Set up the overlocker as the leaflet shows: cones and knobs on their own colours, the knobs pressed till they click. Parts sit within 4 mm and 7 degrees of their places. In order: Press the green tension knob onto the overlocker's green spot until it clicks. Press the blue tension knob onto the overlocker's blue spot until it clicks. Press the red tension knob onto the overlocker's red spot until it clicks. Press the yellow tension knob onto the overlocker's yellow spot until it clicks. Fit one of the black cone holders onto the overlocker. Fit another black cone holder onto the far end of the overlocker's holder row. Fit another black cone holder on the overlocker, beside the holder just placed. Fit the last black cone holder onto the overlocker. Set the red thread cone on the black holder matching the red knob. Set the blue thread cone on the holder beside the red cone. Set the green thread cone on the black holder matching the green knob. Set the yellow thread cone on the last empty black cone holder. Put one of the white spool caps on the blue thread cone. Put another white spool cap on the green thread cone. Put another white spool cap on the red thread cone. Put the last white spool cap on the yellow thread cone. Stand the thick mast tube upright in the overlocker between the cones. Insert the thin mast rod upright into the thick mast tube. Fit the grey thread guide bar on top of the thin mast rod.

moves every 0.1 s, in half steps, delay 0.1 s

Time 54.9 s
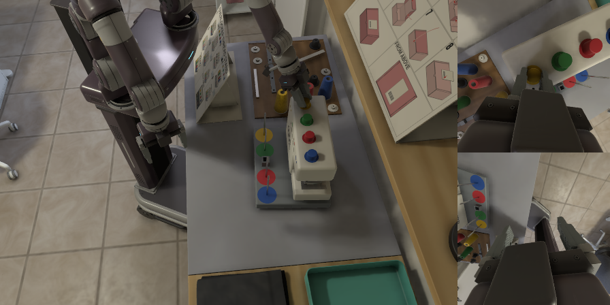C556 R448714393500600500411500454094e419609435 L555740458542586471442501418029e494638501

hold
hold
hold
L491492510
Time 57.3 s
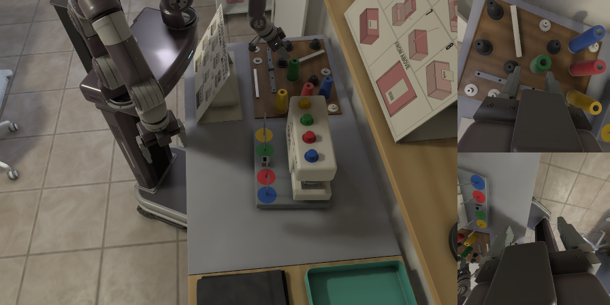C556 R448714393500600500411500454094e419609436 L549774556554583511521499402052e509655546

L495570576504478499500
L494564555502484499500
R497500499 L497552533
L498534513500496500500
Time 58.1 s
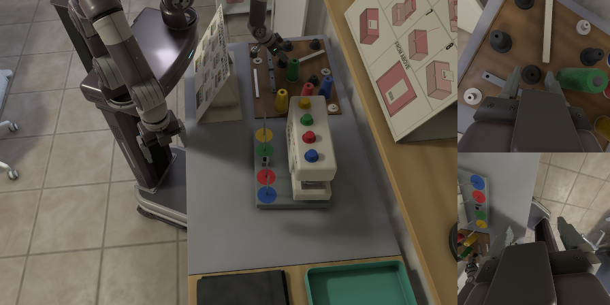C556 R448714393500600500411500454094e419610436 L548791571553583520535500406052e512674558

L496514501502500499500
L496532501
L496540501
L498534501
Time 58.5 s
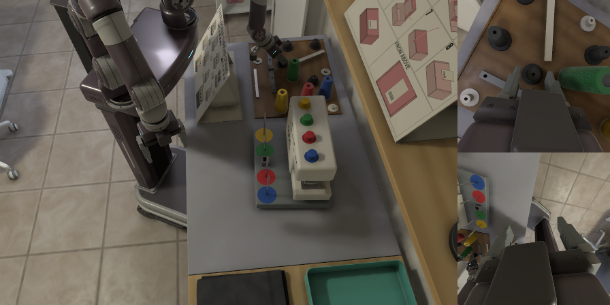C556 R448714393500600500411500454094e419610436 L548795572553582520535500406052e512678558

L497518499
L497504499
hold
hold
L498498501500500500476
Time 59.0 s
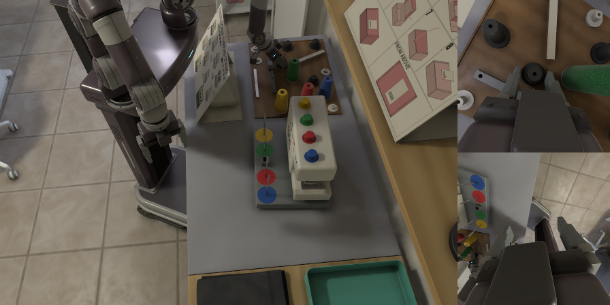C556 R448714393500600500411500454094e419610436 L548799572553582520535500406052e512682558

hold
hold
hold
L499484498
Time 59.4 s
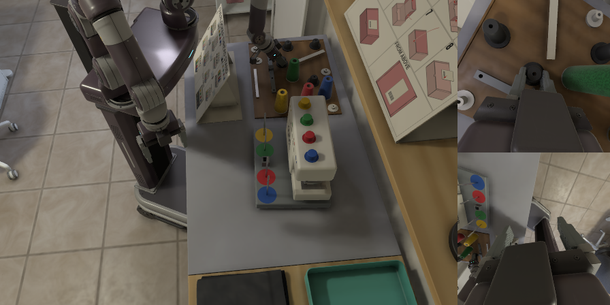C556 R448714393500600500411500454094e419610436 L548799572553582520535500406032e512682558

L499460496
L497432491500502500500
L495410479500504500500
L493400462499508503500
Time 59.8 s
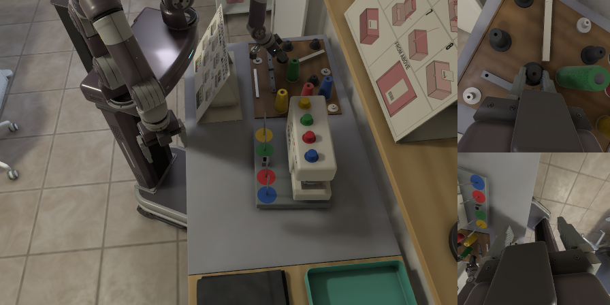C556 R448714393500600500411500454094e419610436 L548789570553582520534500406032e512675557

L491402444496512506500
L487410426494514508500
L485422414493516509500
L483432404491520512500
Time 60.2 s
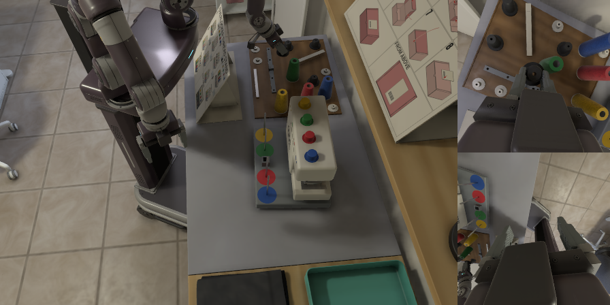C556 R448714393500600500411500454094e419610436 L545770558551585514527499404032e508654549

L482440398492522513500
L480448393493522515500
L479454391493524517500
L478460389494524519500
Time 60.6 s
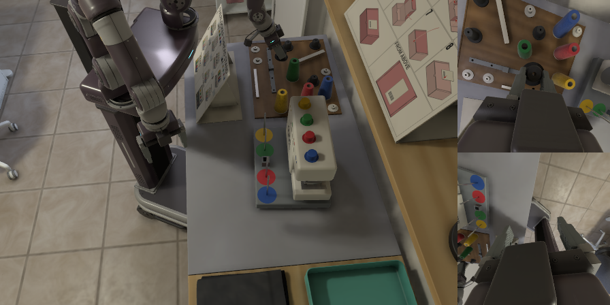C556 R448714393500600500411500454094e419610436 L542758537544590503513497401032e503640536

L478466389495524521500
L477468385496526520500
L477472385498526520500
L476476383498524520500
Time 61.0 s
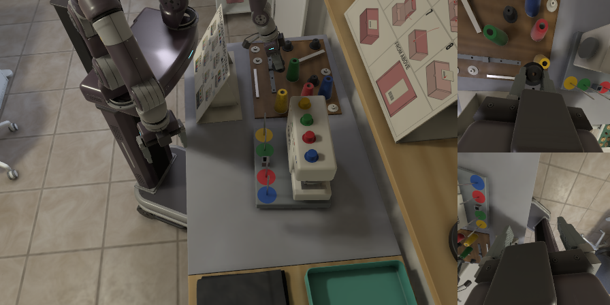C556 R448714393500600500411500454094e419610436 L538751514531595494496495400032e497632524

L477478381500522517500e475494441
Re502498499 L477480379501522508500e477500466
L479480380502520499500
L480484382504518492500
